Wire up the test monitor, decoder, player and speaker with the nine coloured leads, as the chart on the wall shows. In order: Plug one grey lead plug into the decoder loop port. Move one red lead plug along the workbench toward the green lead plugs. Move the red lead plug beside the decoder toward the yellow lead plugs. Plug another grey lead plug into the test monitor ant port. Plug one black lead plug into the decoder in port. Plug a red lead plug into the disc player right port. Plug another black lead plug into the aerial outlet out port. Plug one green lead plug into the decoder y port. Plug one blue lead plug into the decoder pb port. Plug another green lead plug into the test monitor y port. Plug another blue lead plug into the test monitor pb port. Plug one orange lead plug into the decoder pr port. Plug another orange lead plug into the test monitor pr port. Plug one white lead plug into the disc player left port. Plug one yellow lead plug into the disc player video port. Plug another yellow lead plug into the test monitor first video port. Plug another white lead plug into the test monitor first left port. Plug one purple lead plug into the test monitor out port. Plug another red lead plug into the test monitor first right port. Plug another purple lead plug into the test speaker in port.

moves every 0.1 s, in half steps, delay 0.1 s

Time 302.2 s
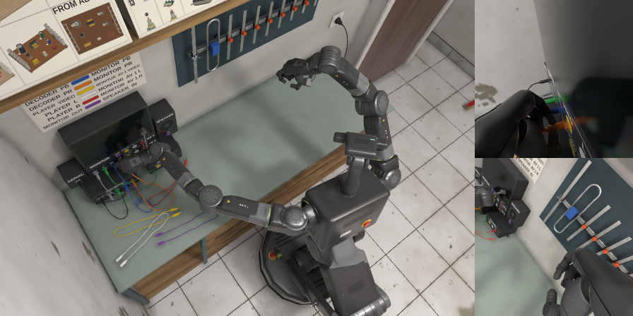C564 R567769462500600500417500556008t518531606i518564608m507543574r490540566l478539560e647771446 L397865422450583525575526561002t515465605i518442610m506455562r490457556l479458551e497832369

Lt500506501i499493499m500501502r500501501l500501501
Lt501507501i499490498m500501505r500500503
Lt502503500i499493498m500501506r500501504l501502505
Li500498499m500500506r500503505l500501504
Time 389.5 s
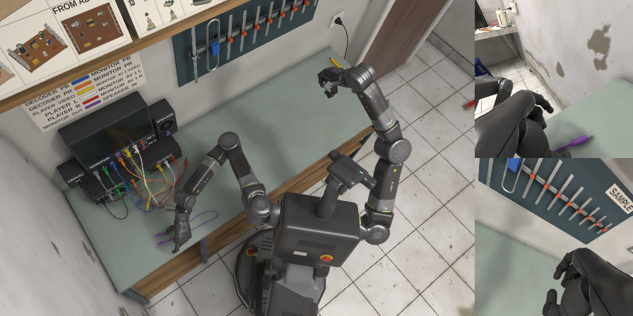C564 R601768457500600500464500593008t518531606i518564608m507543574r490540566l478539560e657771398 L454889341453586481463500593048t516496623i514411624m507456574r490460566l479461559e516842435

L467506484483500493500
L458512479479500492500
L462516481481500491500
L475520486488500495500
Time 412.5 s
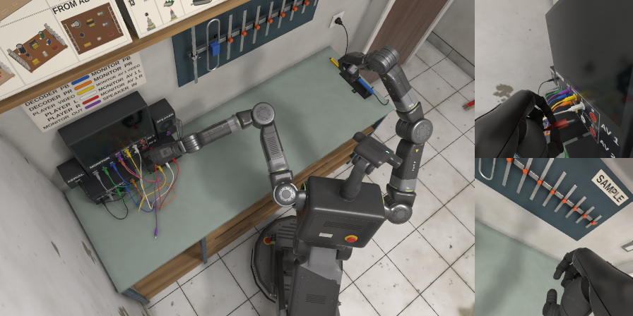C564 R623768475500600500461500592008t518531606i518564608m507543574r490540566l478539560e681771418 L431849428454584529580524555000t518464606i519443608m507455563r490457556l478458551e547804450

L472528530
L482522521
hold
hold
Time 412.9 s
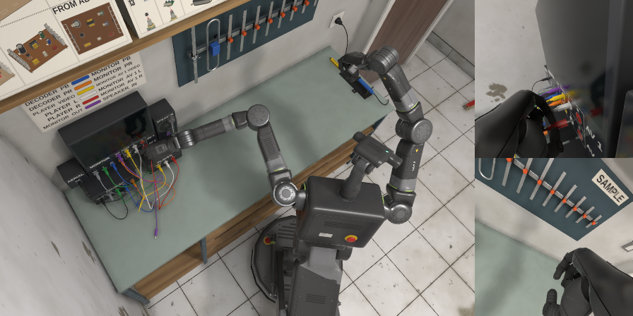C564 R623768475500600500461500592008t518531606i518564608m507543574r490540566l478539560e681771418 L425854433453584528579526555000t518464606i519443608m507455563r490457556l478458551e543809450

hold
hold
L498502500500494500500
L496506502502490502500
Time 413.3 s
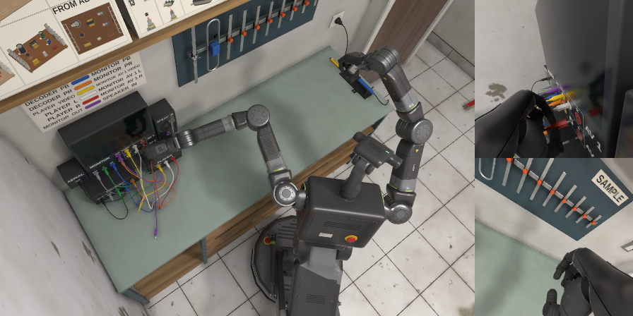C564 R623768475500600500461500592008t518531606i518564608m507543574r490540566l478539560e681771418 L425854433453584528579526556000t518464606i519443608m507455563r490457556l478458551e543809450

L494506502502490502500
L496504502502492502500
L496500502500494502500t501491495
L496498504
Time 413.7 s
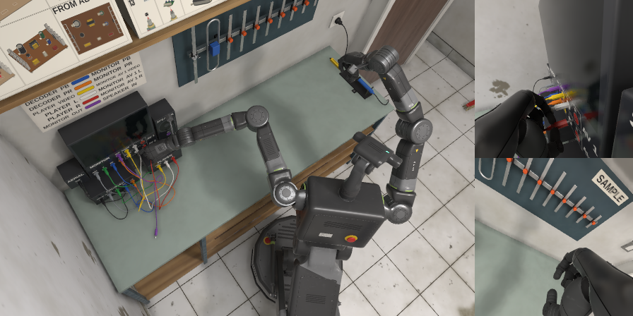C564 R623768475500600500461500592008t518531606i518564608m507543574r490540566l478539560e681771418 L424856434450583526575526561000t518464606i519443608m507455563r490457556l478458551e543812450

L496496504
L496496504
L498494502
L502490502
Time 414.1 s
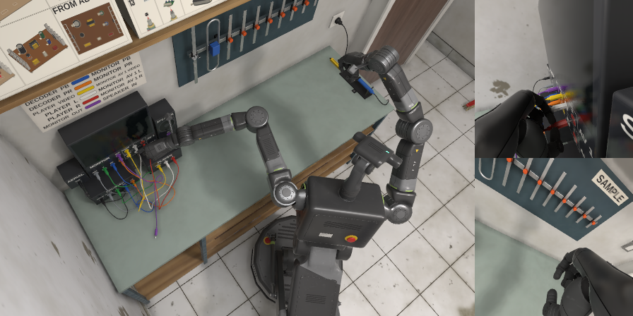C564 R623768475500600500461500592008t518531606i518564608m507543574r490540566l478539560e681771418 L423856435450583525574526561000t518464606i519443608m507455563r490457556l478458551e542814451

L502490502
L504490502
hold
hold
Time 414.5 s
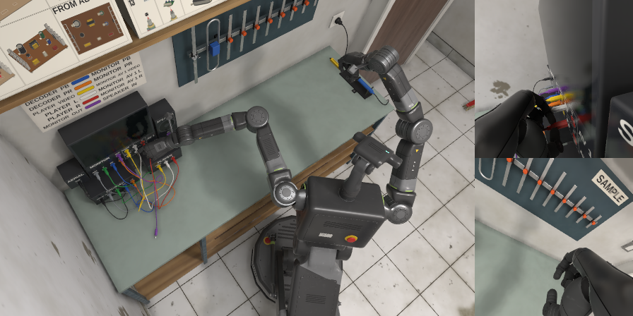C564 R623768475500600500461500592008t518531606i518564608m507543574r490540566l478539560e681771418 L423855435450583525574526561000t518464606i519443608m507455563r490457556l478458551e543814451

L502494500
hold
hold
hold
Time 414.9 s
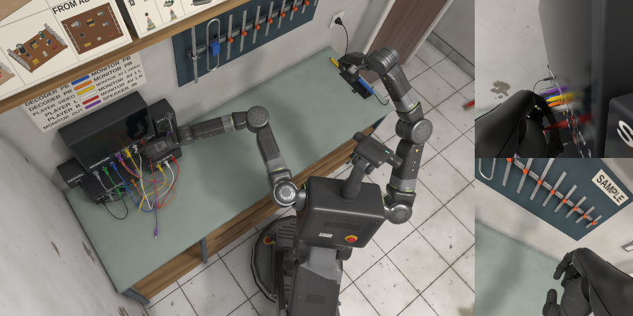C564 R623768475500600500461500592008t518531606i518564608m507543574r490540566l478539560e681771418 L423855435450583525574526561000t518464606i519443608m507455563r490457556l478458551e543814451

L498496504t502486492i502513491m500500501l500500501
L497496508t503480487i503518487
L493496515
L493496519t504479487i504519487
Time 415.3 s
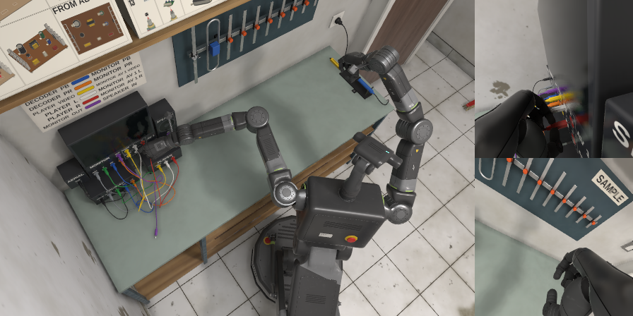C564 R623768475500600500461500592008t518531606i518564608m507543574r490540566l478539560e681771418 L423855436450583525574526561000t518464606i519443608m507455563r490457556l478458551e542815451

L493496521m500500499e494512500
L494496525
L492496527
L492496525
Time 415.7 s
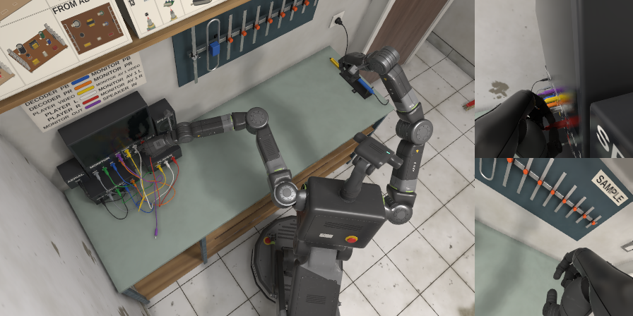C564 R623768475500600500461500592008t518531606i518564608m507543574r490540566l478539560e681771418 L422854438450583525574526562000t517463606i518442608m507455563r490457556l478458551e542816451

L496496522
hold
Lt505481488l501500500
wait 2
L500498506500500500500
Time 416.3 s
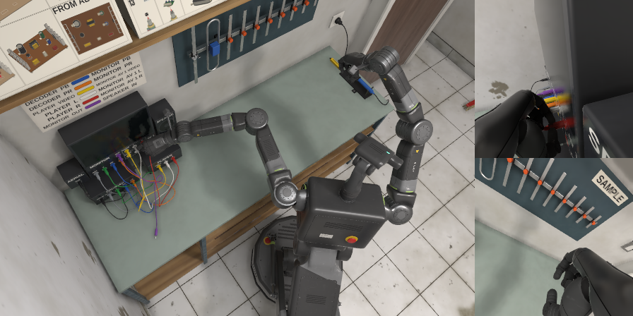C564 R623768474500600500461500592008t518531606i518564608m507543574r490540566l478539560e680771418 L421854439450583525574526562000t514462605i518442608m507455562r490457556l478458551e542818451

L502498498
L504498496
L504498496t504485491i503516490
Lt501495497i501506497
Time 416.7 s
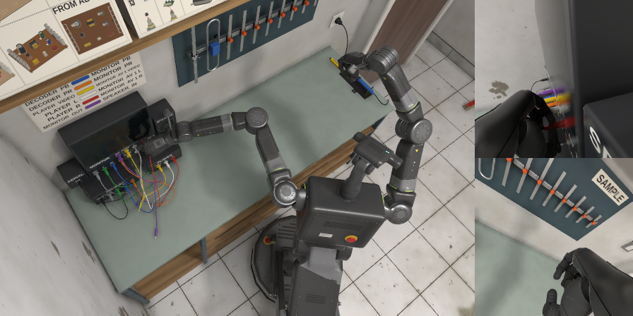C564 R623768475500600500461500592008t518531606i518564608m507543574r490540566l478539560e681771418 L421854439449583525574526562000t515463605i519442608m507455562r490457556l478458551e542817452

Lt499500500i499500500
Lt499501500i499499500
Lt499502500i500498500
Lt500503501i500498500
L502498498t500506500i500494499m500501502r500501501l500501501
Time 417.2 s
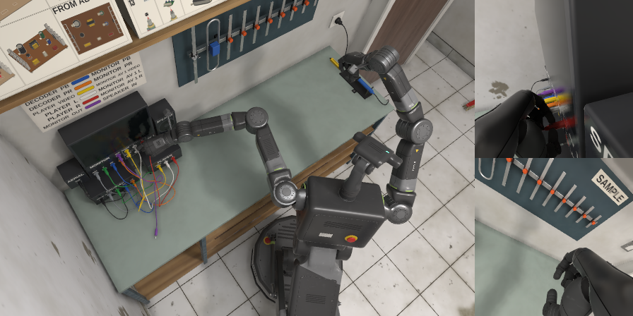C564 R623768475500600500461500592008t518531606i518564608m507543574r490540566l478539560e681771418 L421854439450583525574526562002t514465606i518440609m507455562r490457556l478458551e542817452

Lt501507501i499493499m500501506r500500503l500500503
Lt502505500i499495499r500501504l500501504
Lt502502500i499499500m500500506r500503505l500501503
Li500501500m500500506r500503504l501503504
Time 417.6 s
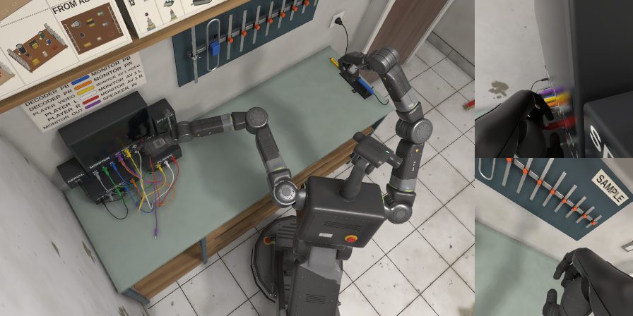C564 R623768475500600500461500592008t518531606i518564608m507543574r490540566l478539560e681771418 L421855439450583525574526562011t515471606i517433608m507456567r490457559l478459554e542817451

Lt501500500r500502504l501502503
Lm500500503r500500502l501501503
Lr500500502
Ll500500502
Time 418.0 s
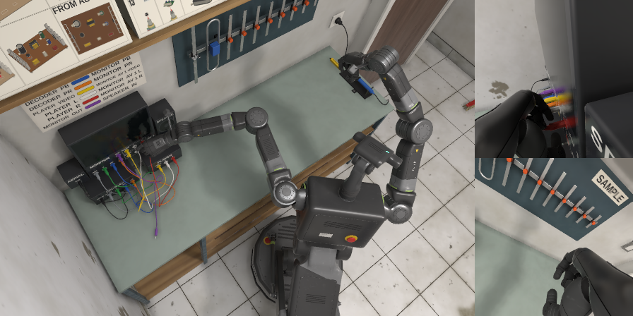C564 R623768475500600500461500592008t518531606i518564608m507543574r490540566l478539560e681771418 L421854439450583525574526562011t517471606i517434608m507456574r490460565l479461559e542817451

Lr500500502
L506488498r500499501
L510474495
L521460486
L532454472
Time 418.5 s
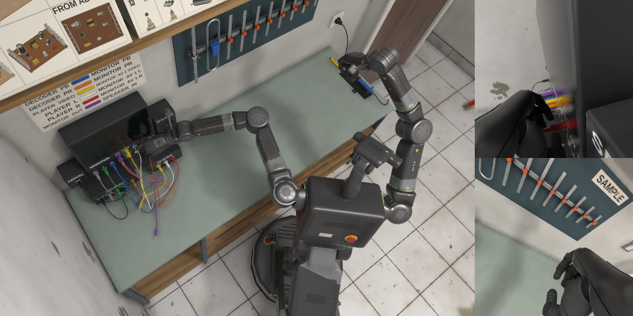C564 R623768475500600500461500592008t518531606i518564608m507543574r490540566l478539560e681771418 L423851438450583525574526562011t517471606i517434608m507456574r490460566l479461560e544815452

L544454449500496500500e530446496
L552454420500490500500
L552462394502476498500t500499500i500501500
L545472376504458496500t501495498i501505498m500500499r500500499l500500498
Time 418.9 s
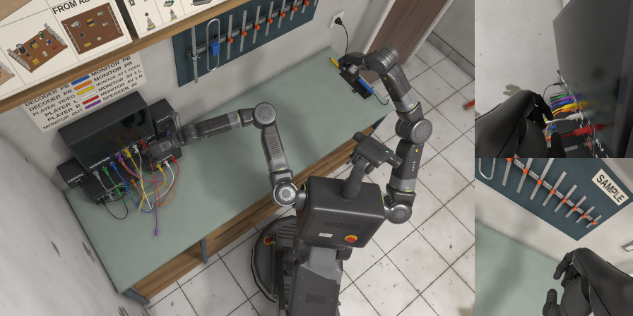C564 R623768475500600500461500592008t518531606i518564608m507543574r490540566l478539560e681771418 L431843427449583523571526565011t517471606i517434608m507456574r490460566l479461560e548806451

L536486365506442494500t500499500i500502500m500500501r499500500l501500500
L532494365506432494500t501495498i501505498m500500499r500500498l500499498e465572509
L534498365508426495500t500501500i500500501m500500501r500500501l500500501
L537502371508424497500t500501501i500499501
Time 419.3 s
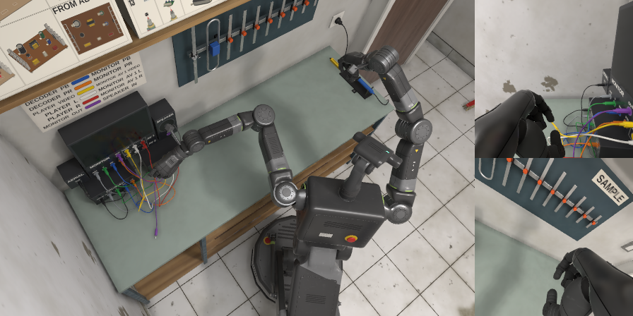C564 R622768475500600500461500592008t518531606i518564608m507543574r490540566l478539560e680771418 L438841402446584506543521588005t518467605i518439606m507456573r490460565l479461558e547813452

L537510381508424497500
L532520393508422497500e430560477
L525530406510422499500
L516542417510422501500
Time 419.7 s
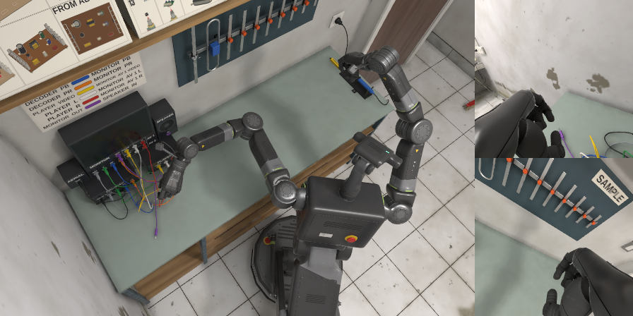C564 R623768475500600500461500592008t518531606i518564608m507543574r490540566l478539560e681771418 L444844379450585485495515599008t518469606i518437608m507456574r490460566l478461560e536826450

L507554429508424501500
L498566442508424503500e420538444
L487576457508426503500e423528437
L478586470508428505500e418520426
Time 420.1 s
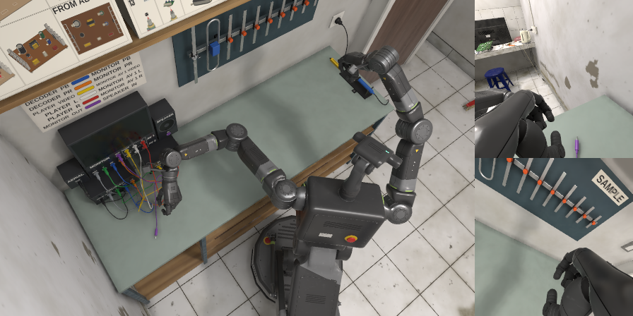C564 R622768475500600500461500592008t518531606i518564608m507543574r490540566l478539560e681771418 L445856366461586467446508584008t518469606i518437608m507456574r490460566l478461560e521835441

L472596478508428505500e420520416
L471604488507432508500e421516408
L473604492505442508500e431514409
L478598498504458506500
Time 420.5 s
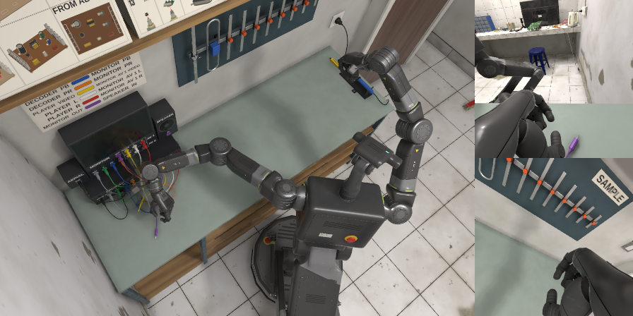C564 R623768475500600500461500592008t518531606i518564608m507543574r490540566l478539560e681771418 L440875362477586455413503550008t518469606i518437608m507456574r490460566l478461560e505839426

L486584499504472504500
L494564500504484504500
L498540500
L500518500
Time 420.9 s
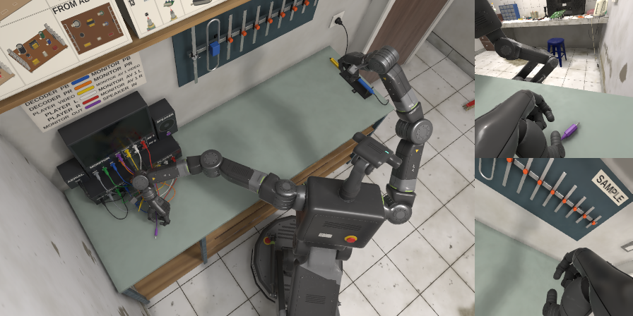C564 R623768475500600500461500592008t518531606i518564608m507543574r490540566l478539560e681771418 L438891362483586453406500534008t518469606i518437608m507456574r490460566l478461560e497842413

hold
hold
L502498500500500500500
hold
L502496498
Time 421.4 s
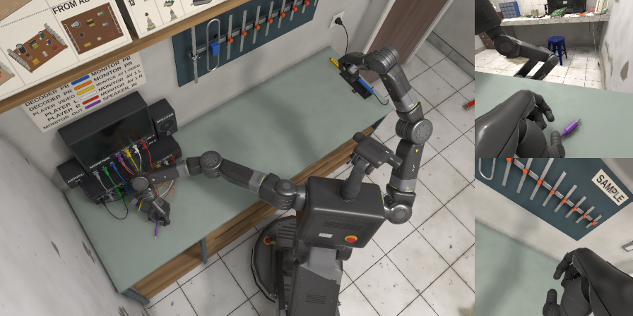C564 R623768475500600500461500592008t518531606i518564608m507543574r490540566l478539560e681771418 L438893362483586453406500534008t518469606i518437608m507456574r490460566l478461560e497843412

L502498494
L497510480
L492522469
L489528465
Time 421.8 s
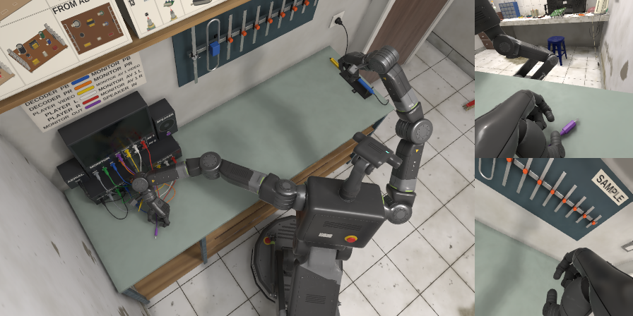C564 R623768475500600500461500592008t518531606i518564608m507543574r490540566l478539560e681771418 L437894360483586453406500534008t518469606i518437608m507456574r490460566l478461560e496843411

L490530473
L495526482
L499522492
hold
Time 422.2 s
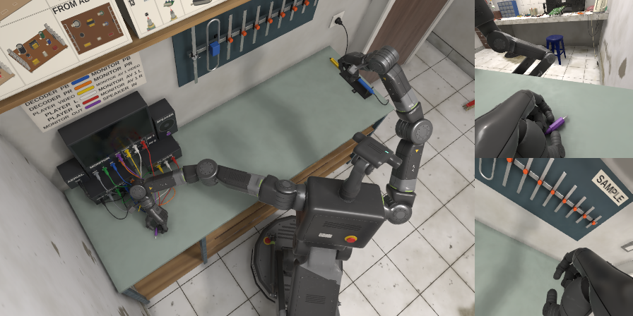C564 R623768475500600500461500592008t518531606i518564608m507543574r490540566l478539560e681771418 L435900355483586453406500534008t518469606i518437608m507456574r490460566l478461560e494845404

L504502500
L504500500t500501500
Lt500495500i500505500
hold
hold
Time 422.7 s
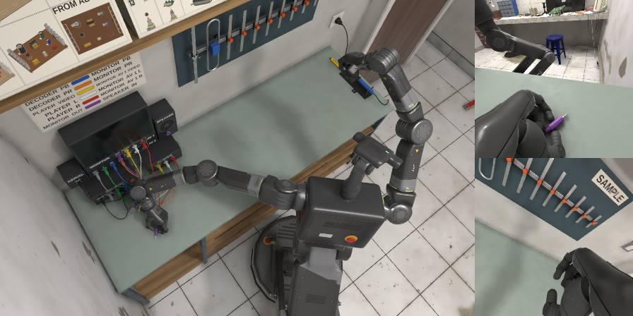C564 R623768475500600500461500592008t518531606i518564608m507543574r490540566l478539560e681771418 L435901355483586453406500534007t518469606i518438608m507456574r490460566l478461560e493846403

Lt499502500i500501500
Lt500499498i501503498m500500499r500500499l501500499
Lt500495497i501506497m500500497r500500497l501500497
Lt501492496i502508496
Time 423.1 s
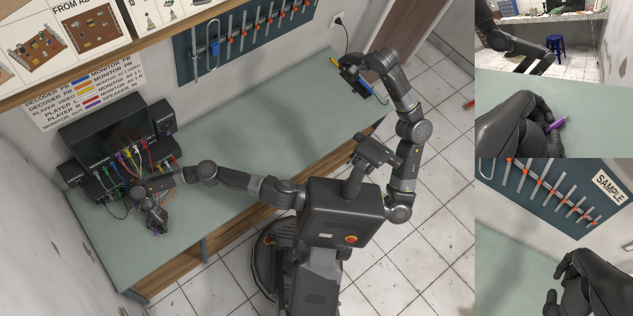C564 R623768475500600500461500592008t518531606i518564608m507543574r490540566l478539560e681771418 L435901355483586453406500534003t518467606i518441607m507456574r490460566l479461560e493846403

Lt501494497i501506497m500500497r500500497l501500497
L502494500t501494499i501506498m500500497r500500497l501500497
L502490500t501497500i500504499m500500497r500500497
L502482502t500499500i500503499m500500497r500500497l500500498e498488502
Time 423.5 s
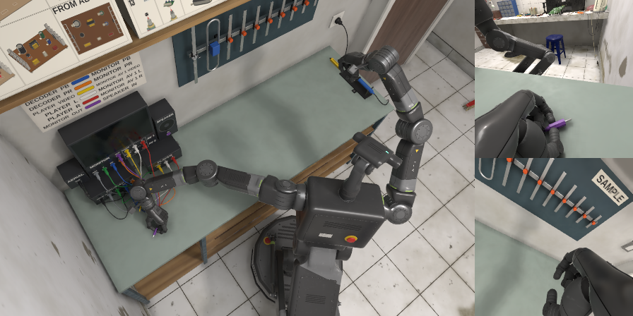C564 R623768475500600500461500592008t518531606i518564608m507543574r490540566l478539560e681771418 L435902356483586453406500534000t518464605i519442607m507456570r490460562l479461556e493846403

L504472506m500500497r500500497l500499498
L503462510t501497499i501504498m500500497
L503456512t501496499m500500497r500499498
L503458510l500499499
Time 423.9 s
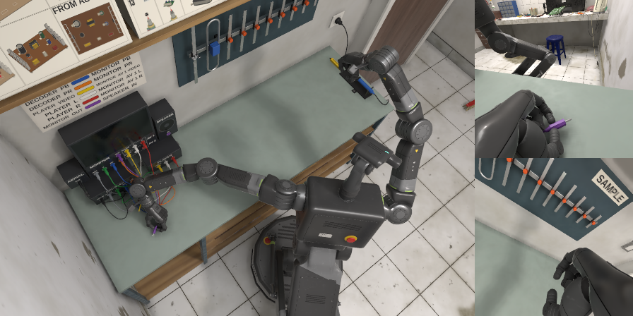C564 R623768475500600500461500592008t518531606i518564608m507543574r490540566l478539560e681771418 L435897357483586453406500534001t518465606i519443607m507456566r490460559l479460553e494843405

L503464508
L502476504m500499499r499499499l500499499
L502488502
hold
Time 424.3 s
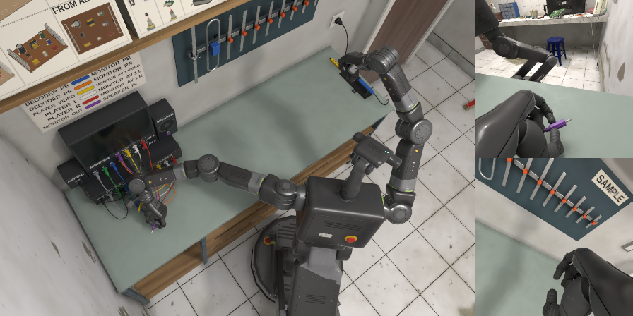C564 R623768475500600500461500592008t518531606i518564608m507543574r490540566l478539560e681771418 L435891359483587453406500534001t518465606i519443608m507456564r490459558l479459552e494841407

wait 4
L504498498
hold
hold
hold
L504476506500502500500
L509452513500506500500
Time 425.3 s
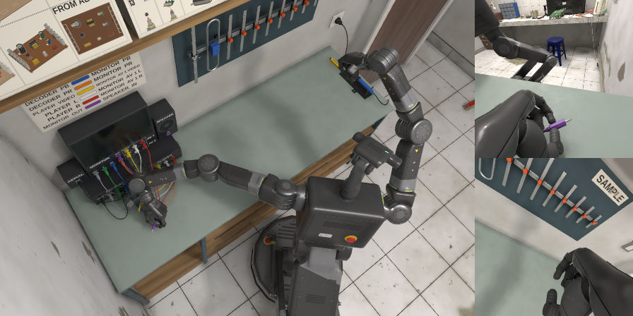C564 R623768475500600500461500592008t518531606i518564608m507543574r490540566l478539560e681771418 L435891359483586453406500534001t518465606i519443608m507455564r490459557l478459552e494841407

L520422523500518500500e529482564
L530406530500532500500e547480591
L541398535500544500500t501496499i500505498r500499499e570482607
L549402537500552500500t501495498e584488608
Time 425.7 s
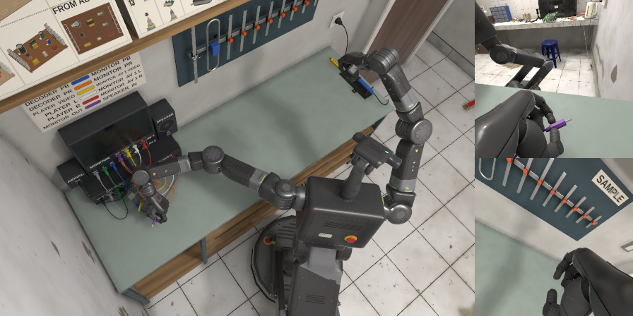C564 R623768475500600500461500592008t518531606i518564608m507543574r490540566l478539560e681771418 L437878363478587455410500544001t518465606i519443608m507455564r490459557l478459552e500839419

L553410534500558500500t502494498i501506497m500500499r500499499l500499499e592488600
L555416534500562500500t502493497i502507496r500499499e595484589
L555424536498564500500t502492497i502508496e598478579
L553432542498566498500t501492496i501509495e601472569
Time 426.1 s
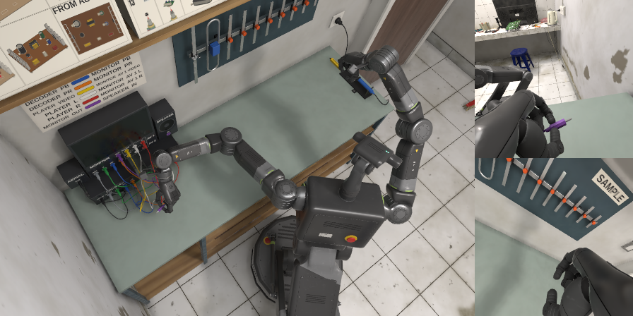C564 R623768475500600500461500592008t518531606i518564608m507543574r490540566l478539560e681771418 L446861371462587467433499574000t518464606i519443608m507455563r490457556l478458551e518835439

L548442551498566498500e603468559
L543450561498568500500t501491496i501510494e604462548
L535464572500568500500
L528474582500568500500
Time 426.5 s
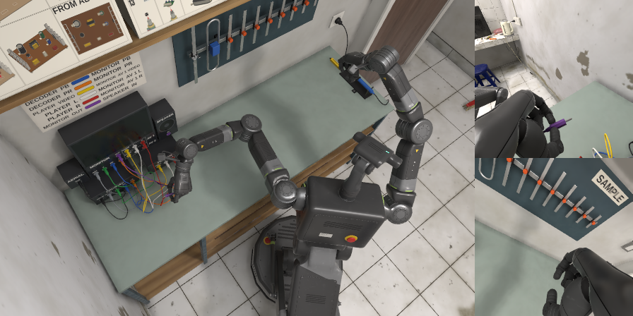C564 R623768475500600500461500592008t518531606i518564608m507543574r490540566l478539560e681771418 L455849382452587487472500596000t518464606i518443608m507455563r490457556l478458551e538828451

L519486593500568500500
L512498601498568500500e591460513
L504510610500568500500t501495498i501507496
L499518616500566500500t501497499i501505497
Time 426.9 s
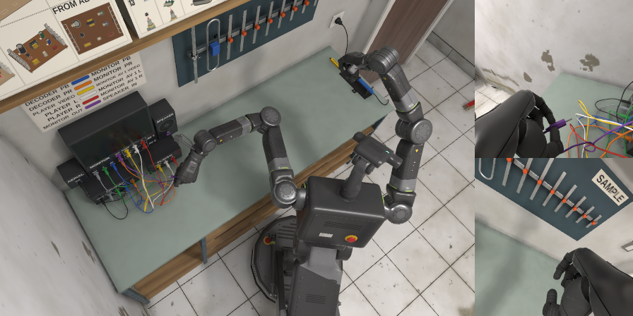C564 R623768475500600500461500592008t518531606i518564608m507543574r490540566l478539560e681771418 L459846400451587509518500598000t518464606i518443608m507455563r490457556l478458551e556821456

L493526619500562500500
L489530617500560500500t501495498i501506496e532478498
L486534609500554500500t501494497i501507496e514476495
L485532597502546500500t501493497
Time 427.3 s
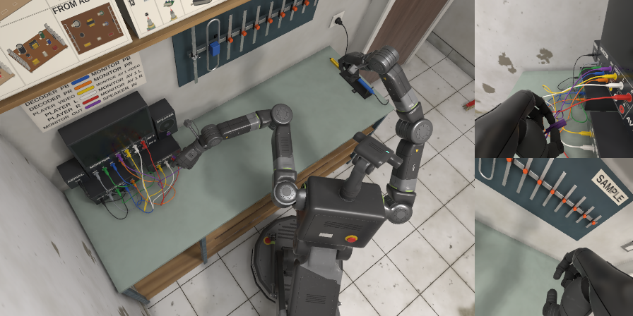C564 R623768475500600500461500592008t518531606i518564608m507543574r490540566l478539560e681771418 L458851424459587528557500582001t518465606i518443608m507455563r490457556l478458551e567815456

L486532579502534500500t502492496i502508495
L487530565502526500500t502491496i502509494
L486530553500520500500i502509495
L484530549500516500500t501494498i501507496
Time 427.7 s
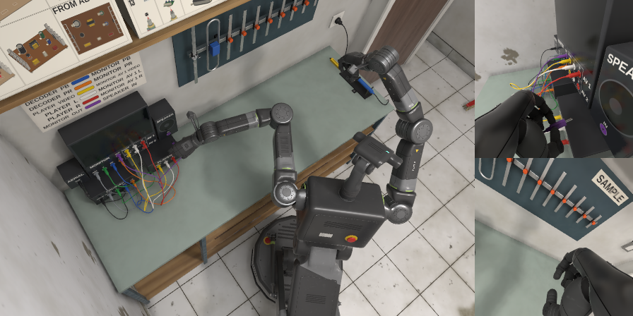C564 R623768475500600500461500592008t518531606i518564608m507543574r490540566l478539560e681771418 L455858442468587538576500565000t519464606i519443608m507455563r490457556l478458551e567814456

L483532543500512500500t501497499i501505497
L484528533
L489518519
Lm500500501l500501501
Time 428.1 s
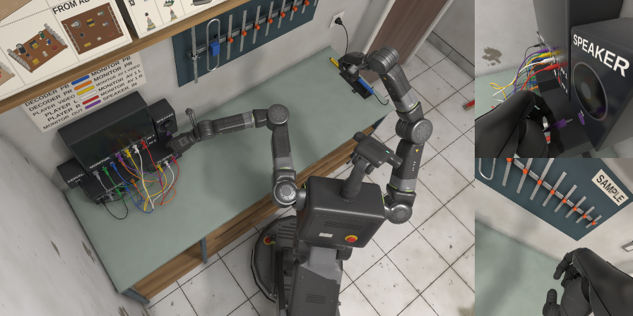C564 R623768475500600500461500592008t518531606i518564608m507543574r490540566l478539560e681771418 L452865451472587540581500558001t519465606i519443608m507455563r490457556l478458551e564818456

hold
hold
hold
L502496498502502500500
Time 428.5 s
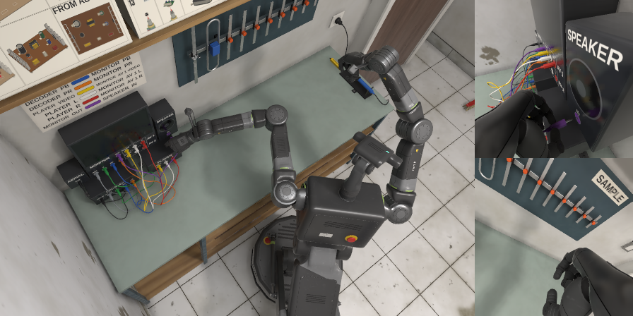C564 R623768475500600500461500592008t518531606i518564608m507543574r490540566l478539560e681771418 L451866452471587540581500558001t519465606i519443608m507455564r490457556l478459552e563819456

hold
hold
L500496498
hold
hold
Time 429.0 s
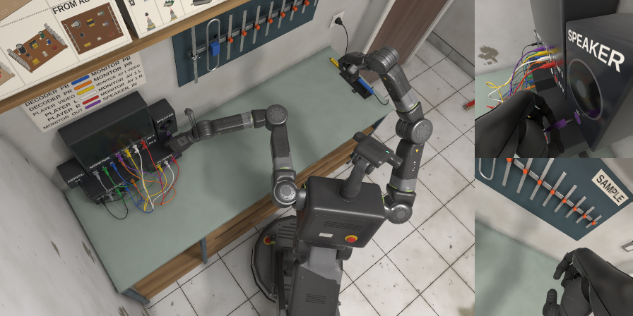C564 R623768475500600500461500592008t518531606i518564608m507543574r490540566l478539560e681771418 L451866452472587541582499557001t519465606i519443608m507455564r490457556l478459552e563818456

hold
L500500500500500502500
L496502504500502502500
L494504506
L494502504500502500500
